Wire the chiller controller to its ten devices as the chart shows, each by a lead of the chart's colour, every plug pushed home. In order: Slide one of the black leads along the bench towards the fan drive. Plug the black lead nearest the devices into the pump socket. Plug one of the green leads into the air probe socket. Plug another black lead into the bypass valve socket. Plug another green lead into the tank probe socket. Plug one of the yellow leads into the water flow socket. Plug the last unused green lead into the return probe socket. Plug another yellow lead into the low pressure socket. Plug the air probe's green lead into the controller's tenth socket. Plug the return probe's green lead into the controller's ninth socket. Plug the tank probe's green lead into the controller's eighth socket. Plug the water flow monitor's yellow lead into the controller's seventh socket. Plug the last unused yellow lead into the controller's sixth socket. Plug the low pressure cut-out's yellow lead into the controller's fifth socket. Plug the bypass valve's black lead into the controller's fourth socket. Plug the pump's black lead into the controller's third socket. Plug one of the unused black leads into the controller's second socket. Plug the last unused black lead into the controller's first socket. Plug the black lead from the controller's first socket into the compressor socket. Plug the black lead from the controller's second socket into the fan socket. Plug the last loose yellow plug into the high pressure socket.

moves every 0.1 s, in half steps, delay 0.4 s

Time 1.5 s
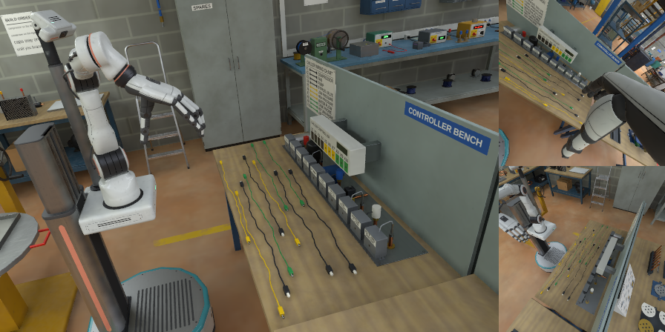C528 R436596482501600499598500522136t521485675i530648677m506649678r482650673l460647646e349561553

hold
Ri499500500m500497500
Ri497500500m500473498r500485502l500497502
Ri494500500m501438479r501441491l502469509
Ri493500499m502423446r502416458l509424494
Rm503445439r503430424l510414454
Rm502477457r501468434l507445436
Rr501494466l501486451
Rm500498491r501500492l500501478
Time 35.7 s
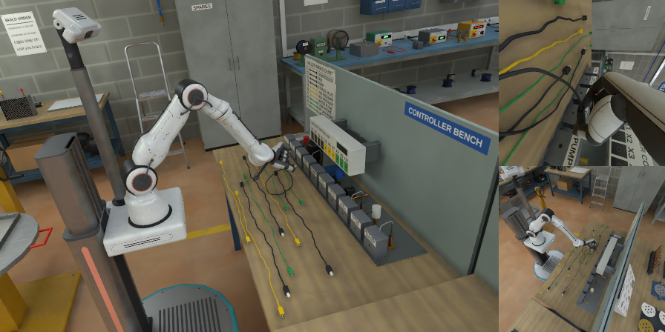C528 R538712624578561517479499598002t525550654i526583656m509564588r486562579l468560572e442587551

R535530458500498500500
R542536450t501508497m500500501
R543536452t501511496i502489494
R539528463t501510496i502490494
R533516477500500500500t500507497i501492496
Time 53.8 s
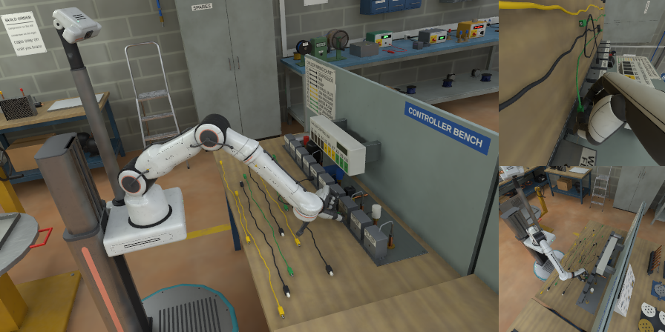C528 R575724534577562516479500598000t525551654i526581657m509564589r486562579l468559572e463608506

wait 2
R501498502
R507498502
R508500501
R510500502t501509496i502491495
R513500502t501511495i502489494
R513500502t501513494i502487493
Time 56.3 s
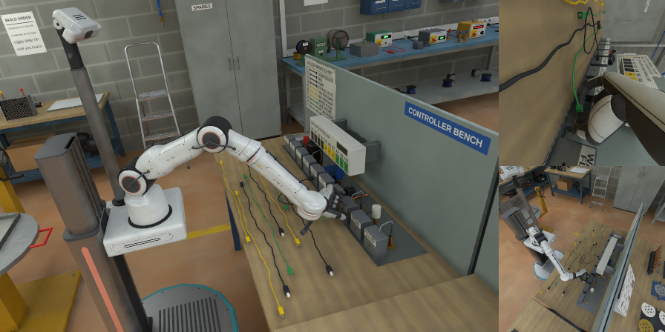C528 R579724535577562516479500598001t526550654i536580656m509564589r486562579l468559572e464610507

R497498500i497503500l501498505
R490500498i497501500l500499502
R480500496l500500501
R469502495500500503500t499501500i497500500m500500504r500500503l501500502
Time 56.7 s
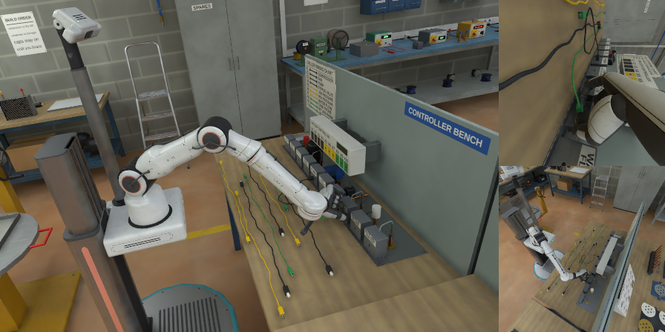C528 R579724535577562517479500598004t526549654i535584656m509563591r486560581l469558573e464610507

R465502496m500499507r500499506l501501504
R468502496498500504500i496500500m499500507r500499507
R475500495m499500505r500498504l500500502
Ri497500500r500500503l500499502
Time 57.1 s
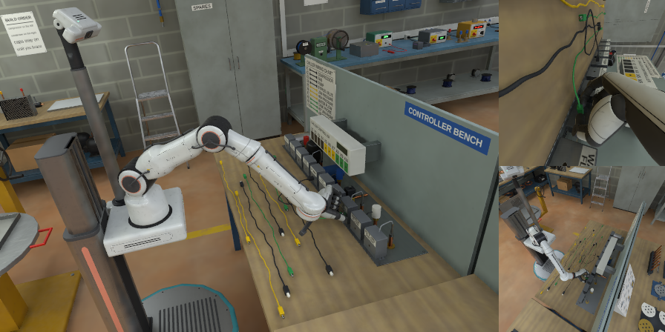C528 R576724534577562516479500598006t525546654i531586656m509562596r486559585l469557577e463608506

R494500500m500500502r500500502
Rl500500502
Rt500502500i500498500l501499503
Rt500505500i500495500m500500501
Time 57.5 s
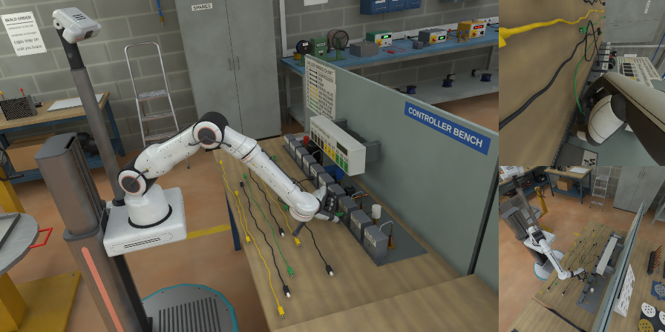C528 R570725533576563516479500598005t525548654i527586656m508562604r486557592l469557581e461605506

hold
Ri500495500
Rt500503500i501495500
Ri501495500
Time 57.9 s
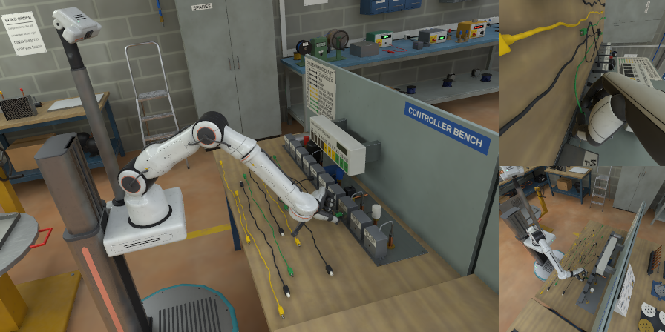C528 R570725533575564516479500598002t525550654i526584657m509562605r486557594l470556585e461605506

Rt500503500i501495500
Rt500499500i500495500
Rt500503499i500496498l500500499
Rt501512494i502489493m500500496r500500496l500500497
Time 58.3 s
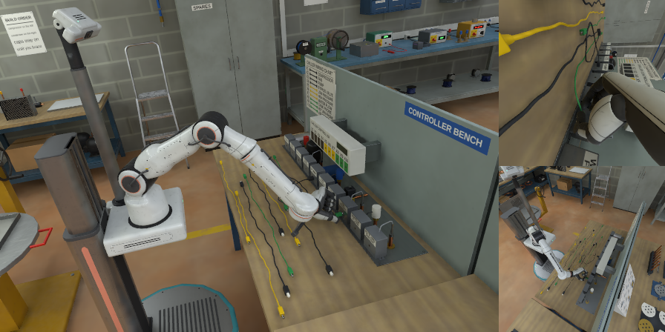C528 R570725533575564516479500598000t525554654i526579657m509561605r486557594l470556585e461605506

Rt503520490i504483489l501500496
Rt503522488i504480487m500500495r500500496l501501496
Rm500500495r500500496l501501496
R504498502r500500496
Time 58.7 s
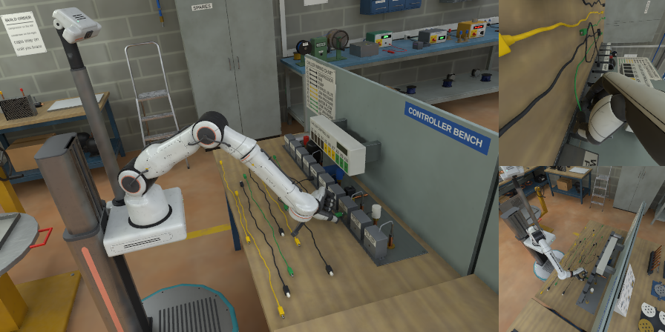C528 R570725533575564516479500598000t525553655i526577657m509562604r486557593l470556584e461605506

R507496502m500500496r500501496l501501497
R511494504m500500496r500501496l500501497
R515494502
R520496504m500500496r499501496l500501497
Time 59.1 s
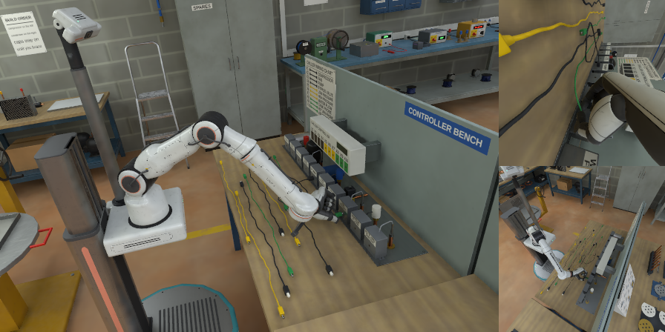C528 R570725533575564516479500598000t525553655i527577657m509562598r486557587l470557579e461606506

R521496506m500500496l500501497
R517498504
R520498504m500501497r500502498l500501498
R522498504
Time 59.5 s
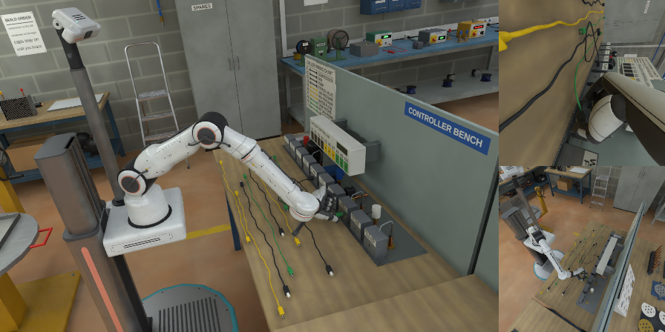C528 R572724533575564516479500598000t525553655i527577657m509562594r486558583l470558575e462606506

hold
hold
R510498502
R498498501t502522489m500501500r499501499
R497498500t501516492i502487491m500500504r500500502l501499502
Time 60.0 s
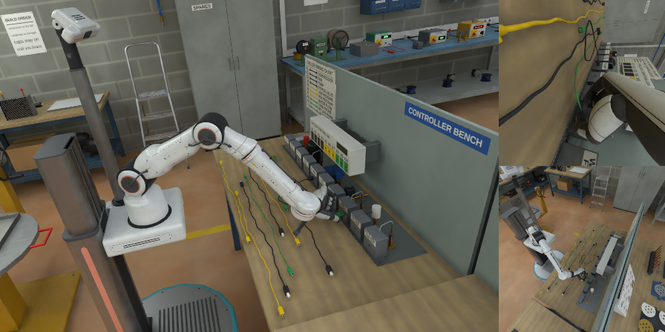C528 R572725534575564516479500598000t525553654i527577656m509563589r486560580l469559572e462607506

Rt500505497i500498497m500498510r500499505l501498504
Rt500497499i500506499m500500510r500499509l501497510
Rt499496500i499508500m500500506r500498506l501498506
Rt499495501i499508501m500500503r500499503l500499503
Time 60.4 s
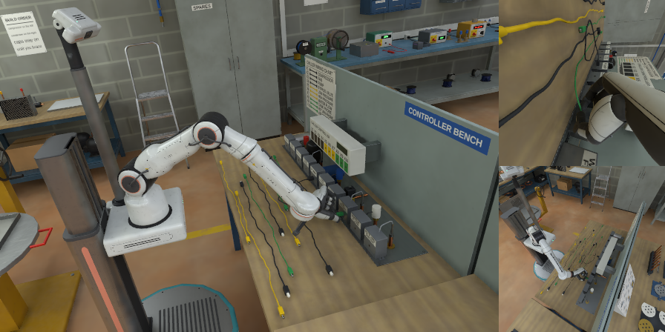C528 R571725534576564516479500598000t525553655i526577657m509563590r486560580l469559572e462606506

Ri499503501m500500503r500500503l500500502
Rm500500503r500500503
R497498500i500499500m500500503l501500502
R493490498t500501500m500500503r500500503l501500502
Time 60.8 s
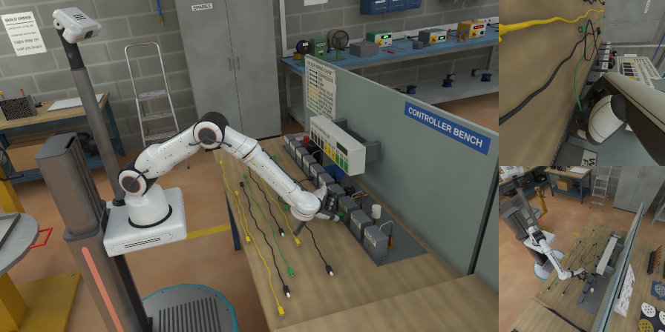C528 R572724534575564516479500598002t524550654i526584656m509562599r486558588l470556580e462606506

R487482498m500500503r500499502
R483470496r500499502l500499502
R480464496503504500500
R475460495504510499500
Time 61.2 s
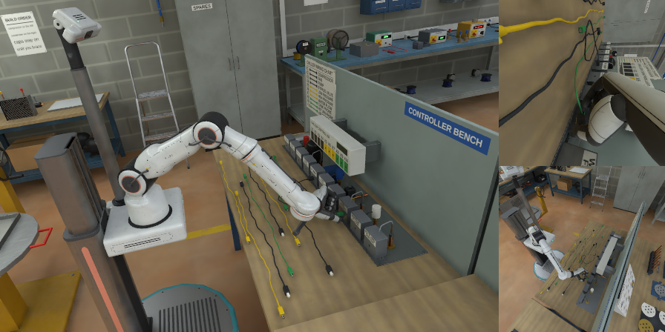C528 R571724533575564516479500598004t524548655i525585657m509562603r486558591l470556583e461605506

R471460494506518498500t500497500i499502500
R465456491507526496500t500494500i499505500
R463454488507530496500t500495500
R463456482505534496500
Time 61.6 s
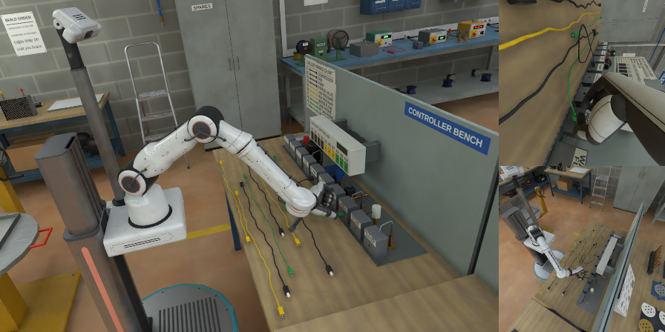C528 R567717533576563514483499598003t524549655i525585657m509562605r486557593l470555585e457598506

R468462475503534497500
R474472467502534496500
R480478456500536497500
R485486449499536498500
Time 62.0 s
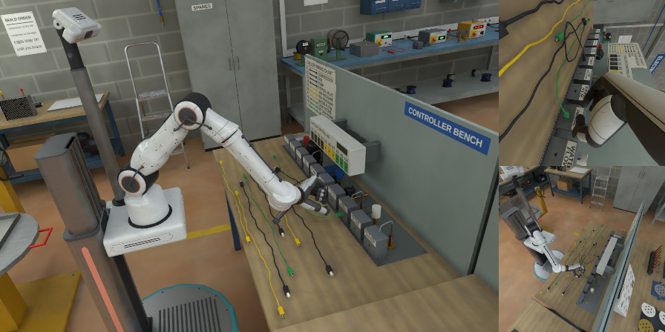C528 R560707529580560500505494600010t524544655i525589657m509562605r486557593l470555585e446586509

R490492445497534500500
R494496441496534501500
R496494437496536501500
R494494436496538501500
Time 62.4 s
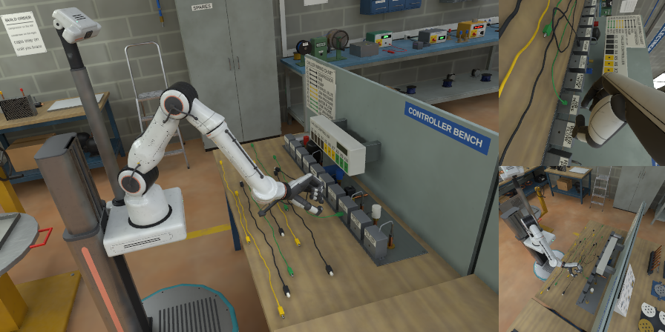C528 R555702518578559480531492595010t524544655i525590657m509562605r486557593l470555585e438579511

R494496436497536503500
R496496435497536503500
R497498433498536504500
R497500433500536506500
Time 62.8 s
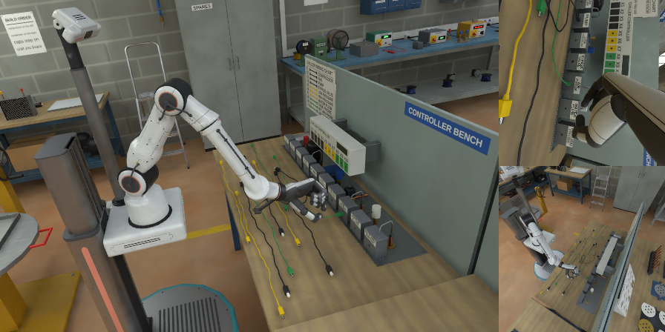C528 R554702504569560459555494583010t524544655i525590657m509562605r486557593l470555585e435576512

R499502432500536506500
R499508432502536506500
R497512433505536506500
R497514433507534508500
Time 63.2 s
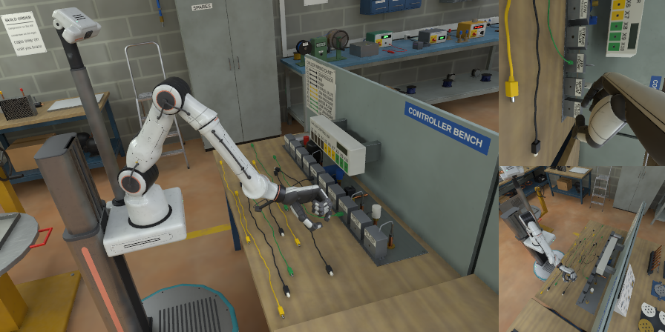C528 R552702488554562443575496566010t524544655i525590657m509562605r486557593l470555585e434576512

R497516436507532508500
R498516443508528506500
R499514453508522503500
R499510469505516503500
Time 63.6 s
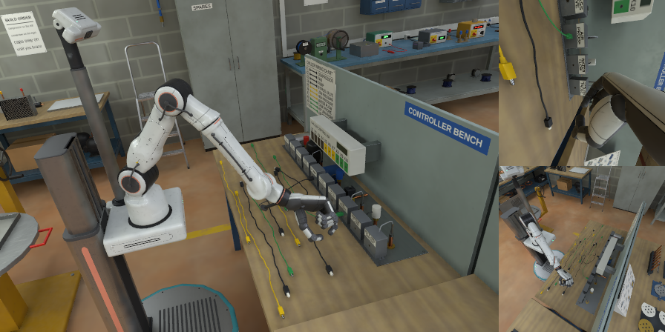C528 R550705473534568435589498545010t524544655i525590657m509562605r486557593l470555585e437578510

R499506480503510500500
hold
hold
hold
